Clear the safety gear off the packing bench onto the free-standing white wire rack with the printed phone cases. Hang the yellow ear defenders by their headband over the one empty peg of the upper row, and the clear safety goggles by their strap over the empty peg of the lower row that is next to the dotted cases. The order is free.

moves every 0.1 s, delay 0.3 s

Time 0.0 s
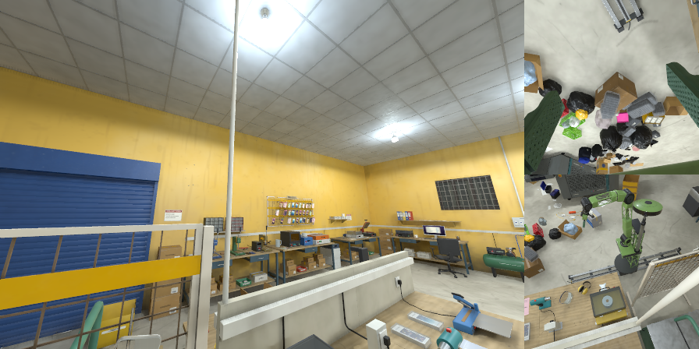C488 R653525299529595504473505596104e557485213 E557487

hold
E492510
E472534
E445567
E418600
E401622
E395628
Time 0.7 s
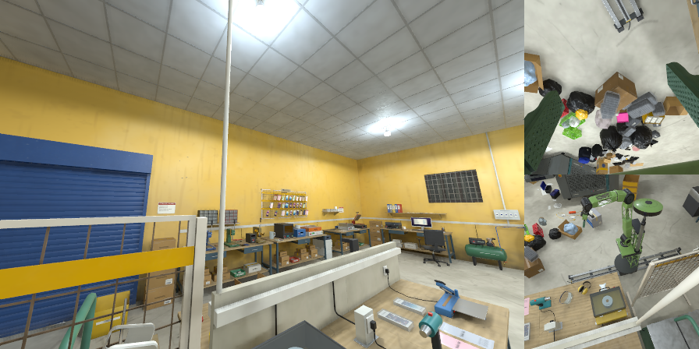C494 R646523312529596506464505593104e558482218 E551494

E404617
E426591
E455555
hold
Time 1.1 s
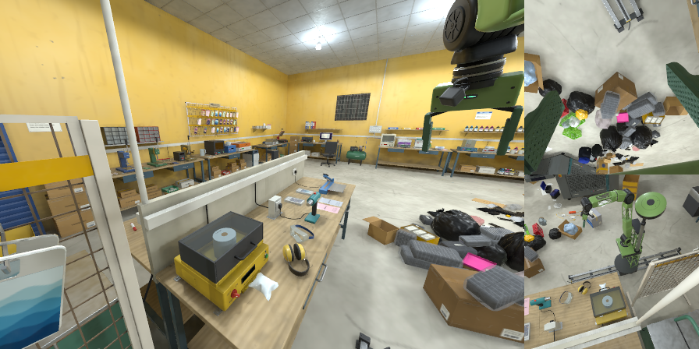C524 R600512364524596517429505571104e558471242 E527523

hold
hold
hold
hold
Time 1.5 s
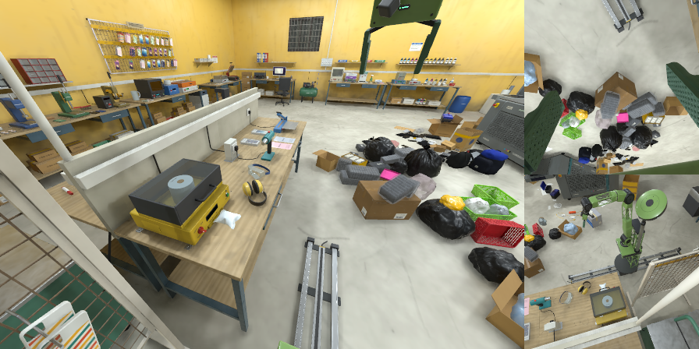C534 R578508378521596521419505559104e555468252 E518534

hold
B501500501
B504500506
B511500515
B520500525
B529499535
B537498545
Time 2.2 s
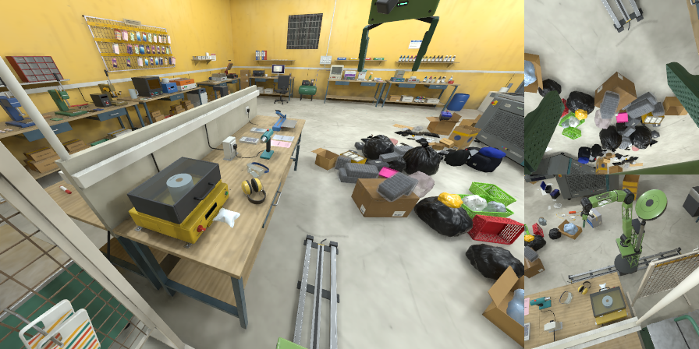C535 R577508379521595521419505559104e555467253 E518534

B543497554
B550495561
B556492567
B561488573
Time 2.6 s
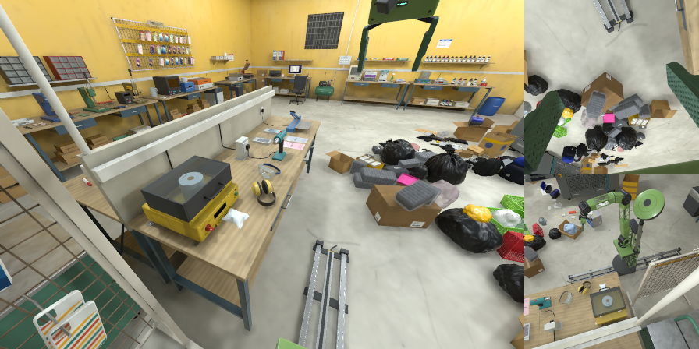C534 R577508379521595521419505559104e556467254 E518534

B564484578
B566479580
B566475581
B565471582
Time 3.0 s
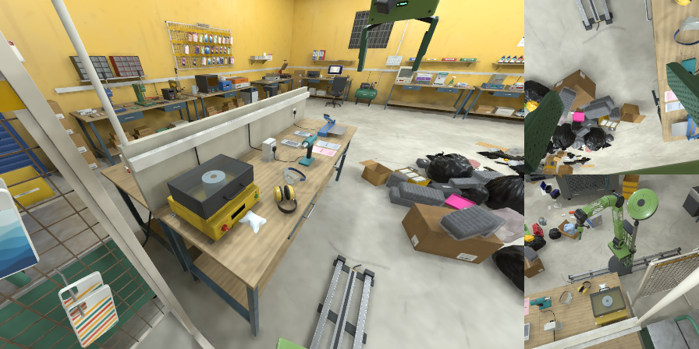C535 R577508379521595521419505559104e557467255 E518534

B562467581
B558465579
B552464574
B546464569
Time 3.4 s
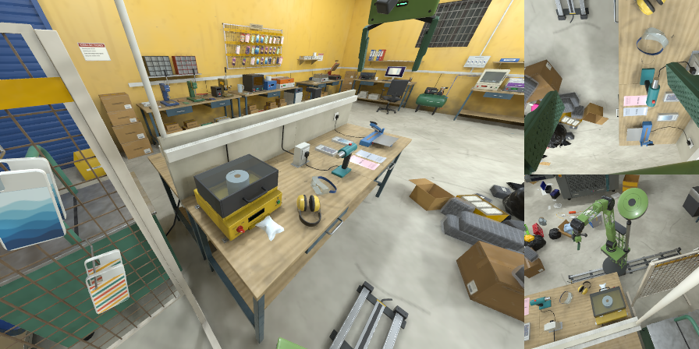C535 R577508379521595521419505559104e558467254 E518534

B540466563
B533468557
B526472548
B521477539
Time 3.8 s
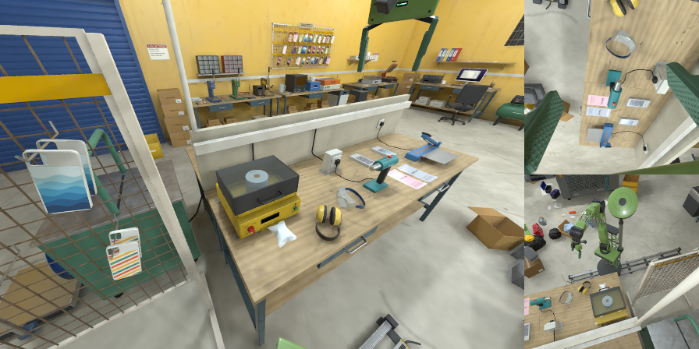C535 R577508378521595521419505559104e557467253 E518534

B515482529
B509488519
B504494509
hold
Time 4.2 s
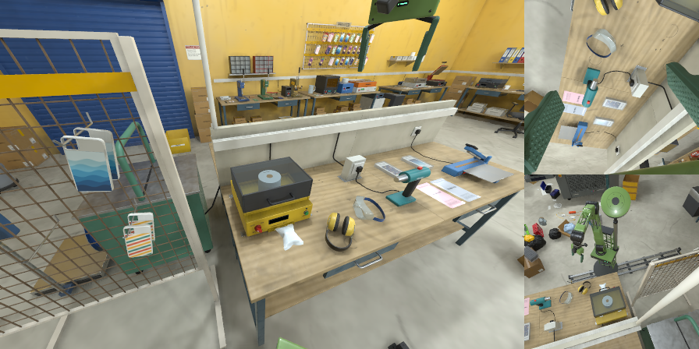C535 R577508379521595521419505559104e556467252 E518534

hold
hold
hold
hold
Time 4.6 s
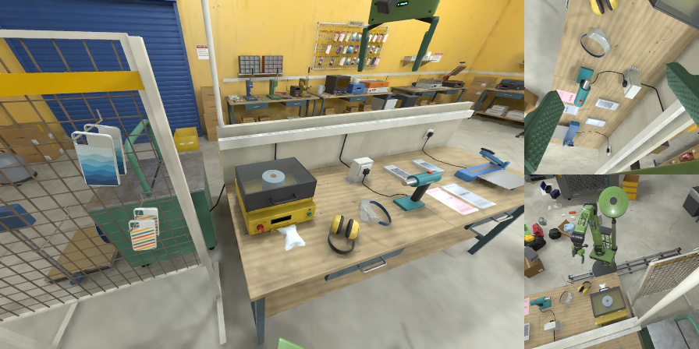C535 R577508379521596521419505559104e555467252 E518534

R500505501500500500463
R501511501
R502520502501499499500
R503528503502499499500
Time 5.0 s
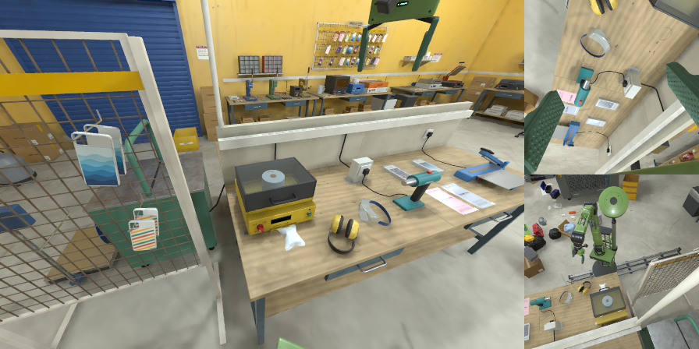C535 R577509379521595521419505559103e555467252 E518534

R504538504503499499500
R505546505503499499500
R505550505503499499500
R504553505504499498500
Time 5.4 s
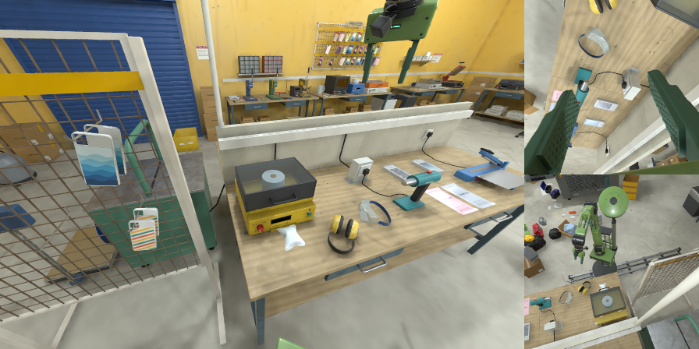C535 R579521380522595523419504558067e555467250 E518534

R505553506504499498500
R505553505504498499500
R505554506503498499500
R505553505503499498500
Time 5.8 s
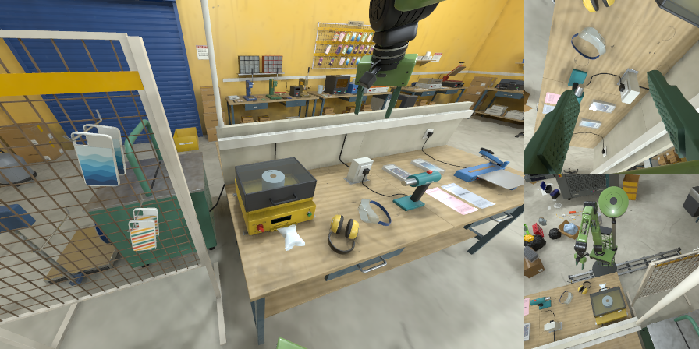C535 R581543382524593528418504557067e555467251 E518534

R505553506504499498500
R505553505504499499500
R505553505503499499500
R505554506503498499500
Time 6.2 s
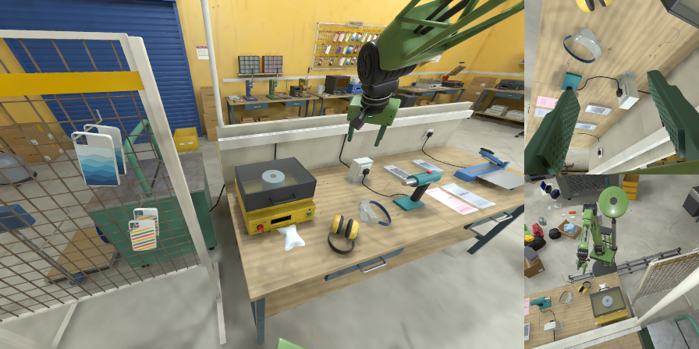C535 R583566385525591533417503555067e556468256 E518534

R505553506504498498500
R505551505504499498500
R504550505503499499500
R504547505503499499500
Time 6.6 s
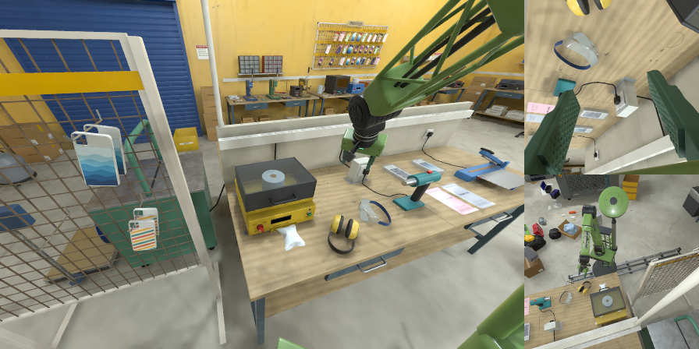C535 R585589387526588538416502554067e557469267 E518534

R504539504503499499500
R503531503502499499500
R503526502
R502524503501499499500
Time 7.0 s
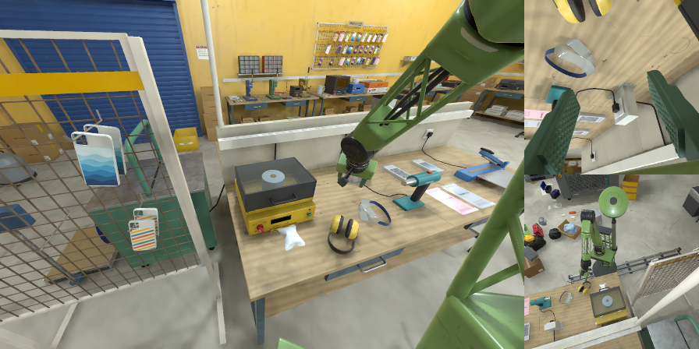C535 R587608389527586543415501553067e560472281 E518534

R502522503502499499500
R502521502
R502521502501500499500
R502521502501500499500
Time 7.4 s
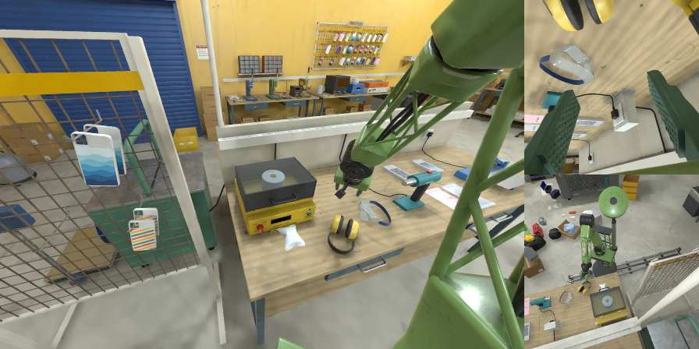C535 R588619390528585545414501551067e561474291 E518534

R502520502
R502521502502499500500
R502523503502499499500
R502527503502499499500
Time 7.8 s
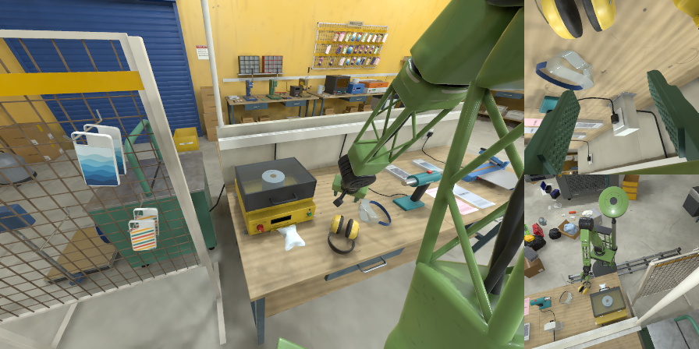C535 R589628391528584546414501551067e563477300 E518534

R502530504502499499500
R503530503
R502529503502500499500
R502525503502500499500
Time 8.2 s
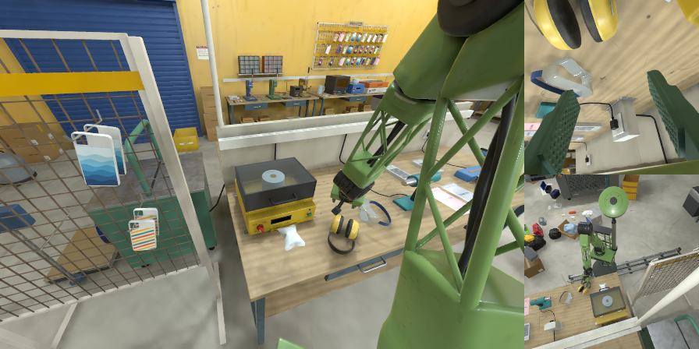C535 R590639392529583549413501550067e565482313 E518534

R501517502502499500500
R501509501
R500504500
hold
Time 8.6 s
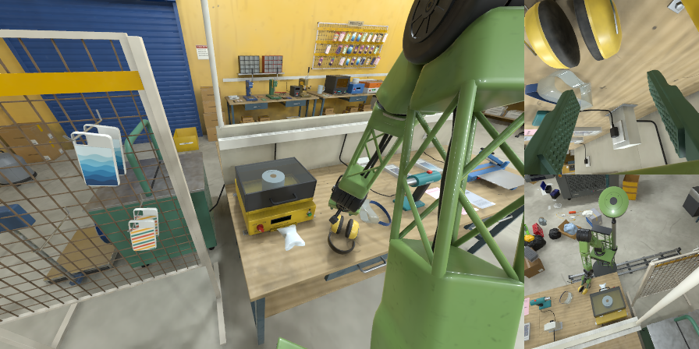C535 R591649394529581551413500550067e567488325 E518534

hold
hold
R500504500
R500509499
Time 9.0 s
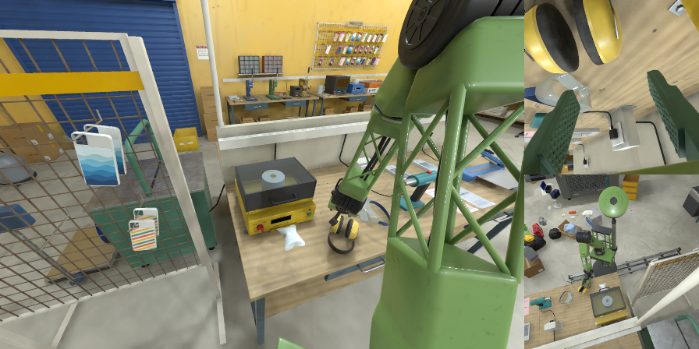C535 R591650394529581551413500549067e567489326 E518534

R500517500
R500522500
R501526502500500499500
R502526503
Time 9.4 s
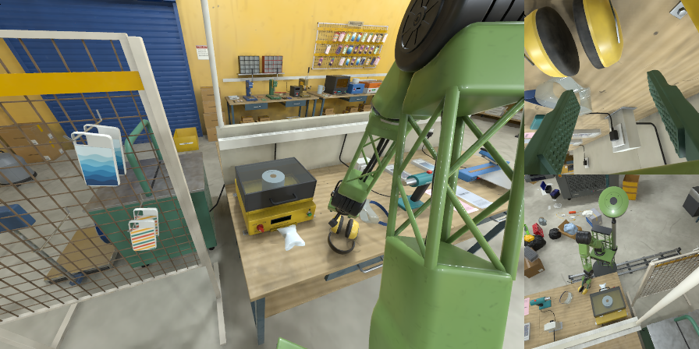C535 R591654394529581551413500549067e568492330 E518534

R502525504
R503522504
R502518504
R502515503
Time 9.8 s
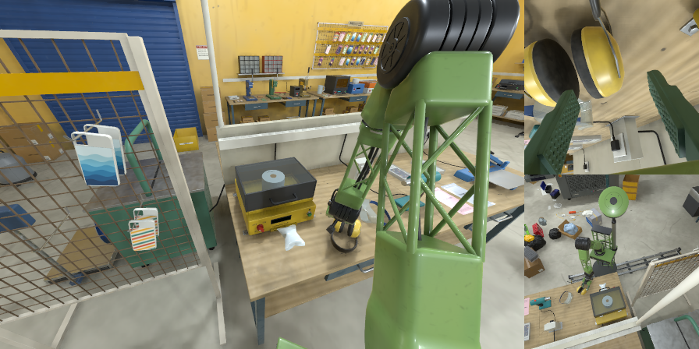C535 R591665395529581551413500549067e570500342 E518534

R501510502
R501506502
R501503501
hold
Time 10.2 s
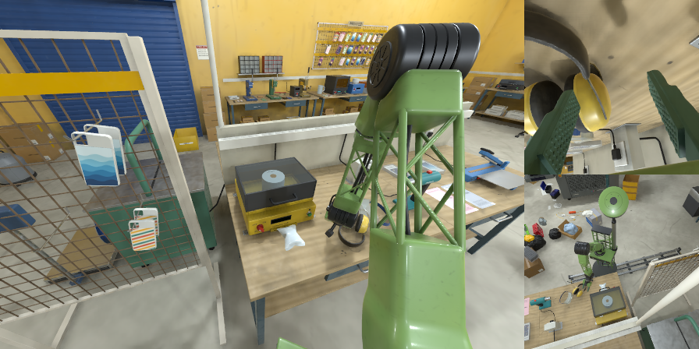C535 R592671396529581551413500549067e571505350 E518534

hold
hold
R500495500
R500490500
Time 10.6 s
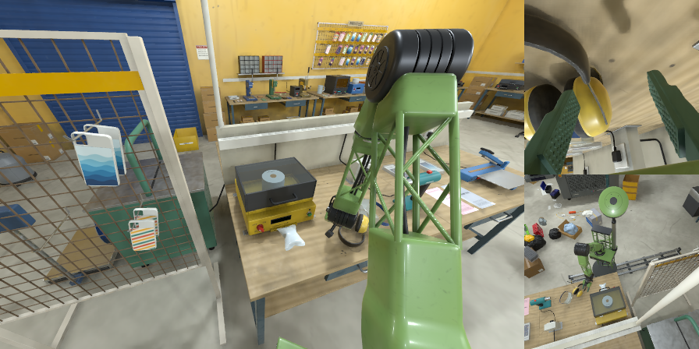C535 R593672396529581551413500549067e572506351 E518534

R500481499
R500475500
R504472502
R509476504500501500500
